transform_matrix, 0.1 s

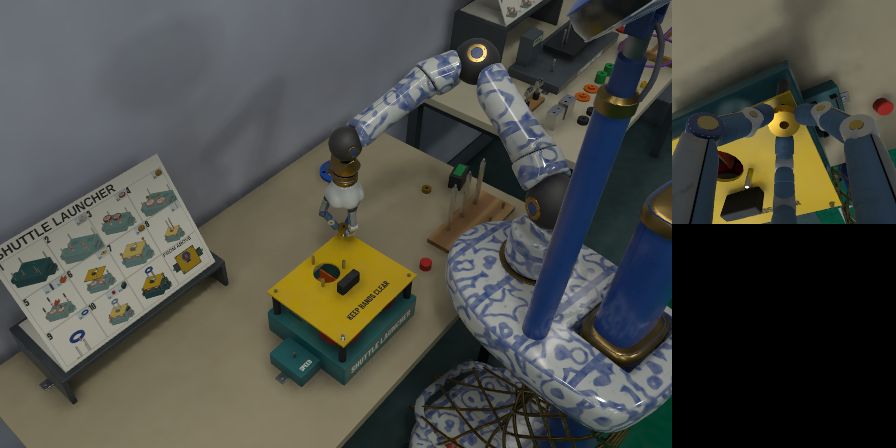R 449 226 919, 2 -1 -100, -69 -73 -1, 22, tips 0 -18 146, 16 10 146, -17 10 146. Base. Camera -418 936 2022, 56 -44 -70, -62 -78 0
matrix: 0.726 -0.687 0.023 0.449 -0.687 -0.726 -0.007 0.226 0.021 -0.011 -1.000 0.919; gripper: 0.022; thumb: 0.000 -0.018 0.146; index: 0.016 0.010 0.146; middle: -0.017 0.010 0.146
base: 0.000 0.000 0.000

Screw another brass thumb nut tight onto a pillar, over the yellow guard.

matrix: 0.727 -0.687 0.024 0.449 -0.687 -0.727 -0.006 0.226 0.022 -0.012 -1.000 0.915; gripper: 0.007; thumb: -0.001 -0.009 0.142; index: 0.002 0.001 0.138; middle: -0.006 0.006 0.141
